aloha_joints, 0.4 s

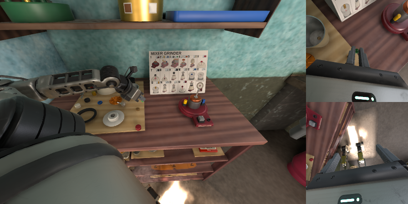R joints 119 41 -94 110 -64 97 -111, 377 -145 257, 0 0 -100, 0 -100 0, 110. L joints 119 108 -125 136 -119 59 30, 372 371 98, 60 -5 -80, -9 -100 0, 12. Torso joints 374. Head 42 42. Camera 103 56 435, 56 50 -66, 66 -75 0
[2.079, 1.885, -2.179, 2.372, -2.075, 1.021, 0.530, 0.11, 2.080, 0.724, -1.643, 1.911, -1.122, 1.692, -1.939, 1.00, 0.374, 0.725, 0.725]

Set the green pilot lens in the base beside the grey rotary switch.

[1.995, 1.439, -2.191, 2.352, -2.167, 0.921, 0.894, 0.00, 2.078, 0.726, -1.644, 1.913, -1.124, 1.690, -1.939, 1.00, 0.375, 0.722, 0.725]
